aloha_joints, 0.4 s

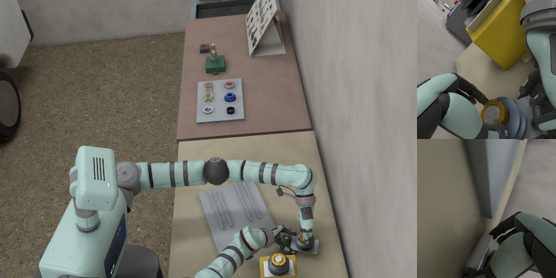R joints 96 4 -84 51 43 -36 9, 651 198 10, 79 -7 -60, 9 100 0, 33, tips 13 8 105, 12 70 105, 6 38 53. L joints 89 38 -52 32 134 -94 -39, 685 194 60, 0 0 -100, -26 96 0, 22, tips 15 -15 105, 12 -63 105, 5 -38 53. Torso joints 196. Base. Camera 701 -788 1383, -21 72 -66, 98 18 -12
[1.553, 0.661, -0.915, 0.551, 2.347, -1.647, -0.672, 0.28, 0.015, -0.015, 0.105, 0.012, -0.063, 0.105, 0.005, -0.038, 0.053, 1.676, 0.069, -1.474, 0.895, 0.757, -0.623, 0.160, 0.41, 0.013, 0.008, 0.105, 0.012, 0.070, 0.105, 0.006, 0.038, 0.053, 0.196, 0.000, 0.000, 0.000]

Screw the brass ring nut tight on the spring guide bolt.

[1.503, 0.749, -0.940, 0.758, 2.273, -1.509, -0.513, 0.33, 0.015, -0.013, 0.105, 0.011, -0.065, 0.106, 0.005, -0.037, 0.053, 1.676, 0.070, -1.474, 0.898, 0.757, -0.625, 0.162, 0.23, 0.017, 0.051, 0.090, 0.018, 0.028, 0.090, 0.006, 0.038, 0.053, 0.196, 0.000, 0.000, 0.000]
